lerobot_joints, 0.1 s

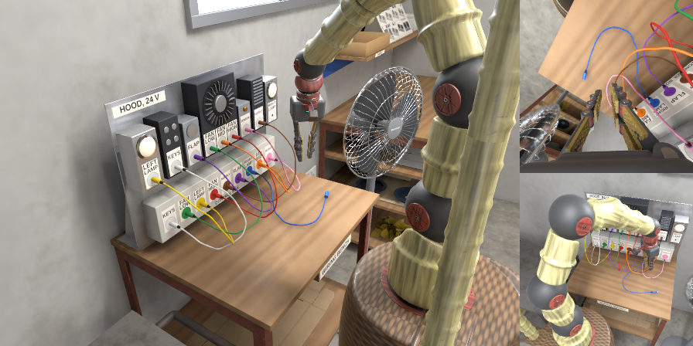R joints 29 -3 27 104 -3 43 21, 473 -255 174, 11 -10 -99, 74 67 1, 19. Torso joints 171. Camera -63 692 679, 53 -71 -47, -81 -58 -4
{"j1.pos": 29.0, "j2.pos": -3.1, "j3.pos": 27.1, "j4.pos": 104.1, "j5.pos": -2.9, "j6.pos": 43.4, "j7.pos": 20.8, "grip.pos": 15, "t1.pos": 171.3}

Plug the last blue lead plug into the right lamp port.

{"j1.pos": 33.0, "j2.pos": -1.5, "j3.pos": 28.6, "j4.pos": 104.2, "j5.pos": -4.3, "j6.pos": 41.4, "j7.pos": 27.3, "grip.pos": 15, "t1.pos": 171.3}
